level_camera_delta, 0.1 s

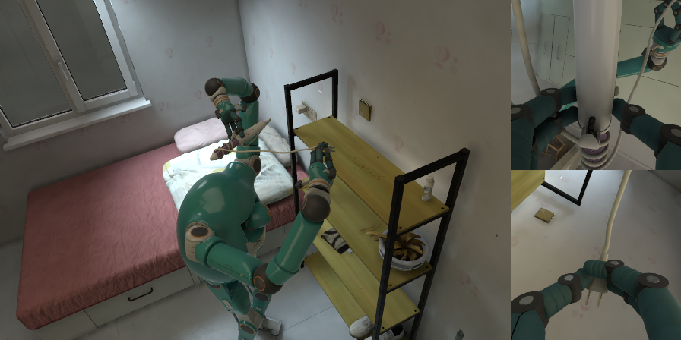R 125 706 922, 24 -3 97, -51 -86 10, 1, tips 0 -11 145, 12 -3 140, -12 17 147. L -148 734 1094, 37 48 -79, 32 -87 -37, 27, tips 0 22 145, 12 -22 146, -12 -22 147. Camera 2219, -8 63 77, 99 13 0

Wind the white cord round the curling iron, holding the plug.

R502551506512493521499t500519491i500498499m500472486 L513460497490503505485t500477489i500519493m500520493
